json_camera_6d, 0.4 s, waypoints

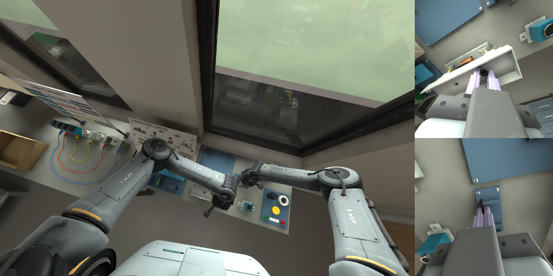R 221 283 910, 0 37 93, 29 -89 35, 5. L 60 323 754, 1 36 93, 58 76 -30, 20. Base. Head 8 69. Camera 967, 0 -36 -93
{"right": {"position": [0.221, 0.283, 0.910], "rotation": [-0.958, -0.268, 0.105, 0.288, -0.892, 0.350], "gripper": 0.005}, "left": {"position": [0.060, 0.323, 0.754], "rotation": [0.818, -0.538, 0.202, 0.575, 0.763, -0.296], "gripper": 0.020}, "base": [0.000, 0.000, 0.000], "head": [0.141, 1.201]}

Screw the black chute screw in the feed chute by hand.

{"right": {"position": [0.221, 0.283, 0.910], "rotation": [-0.958, -0.269, 0.104, 0.288, -0.892, 0.349], "gripper": 0.000}, "left": {"position": [0.060, 0.323, 0.753], "rotation": [0.827, -0.526, 0.198, 0.562, 0.772, -0.298], "gripper": 0.000}, "base": [0.000, 0.000, 0.000], "head": [0.140, 1.201]}
